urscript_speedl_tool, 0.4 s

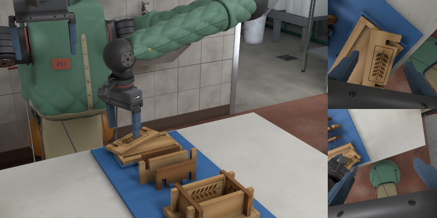R -269 260 909, 0 100 0, -94 0 -34, 110. L -112 512 1021, 1 100 -1, -76 1 64, 84. Camera 597, 0 41 91, 100 0 0

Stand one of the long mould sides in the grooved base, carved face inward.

speedl(in_tool([0.001, 0.001, 0.000, 0.00, 0.00, 0.00]), a=5) # right
rq_move(0) # right
speedl(in_tool([0.001, 0.000, 0.032, 0.00, 0.00, 0.00]), a=5) # left
rq_move(60) # left
